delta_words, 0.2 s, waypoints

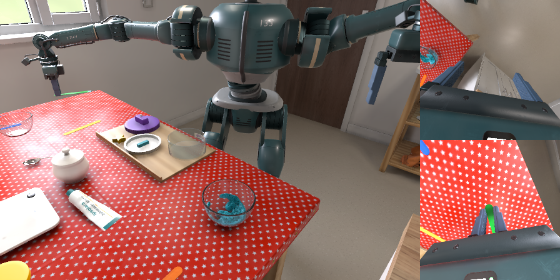R -656 374 1063, -1 100 -1, -39 0 92, 16. L 374 175 461, 0 100 0, 97 0 -25, 110. Base. Camera 1196, 0 50 87, 100 0 0

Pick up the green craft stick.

R right 31 up 20 near 24 ccw 6 tipright 1 close 16 L right 0 B500500500
